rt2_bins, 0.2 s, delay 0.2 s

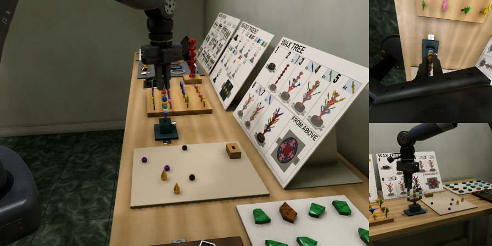R 589 91 145, 0 -1 -100, 98 -17 0, 13. Base. Camera 102 -608 420, 57 70 -43, 77 -63 -1

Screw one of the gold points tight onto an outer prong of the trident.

0 128 128 128 127 128 44 254 128 128 128
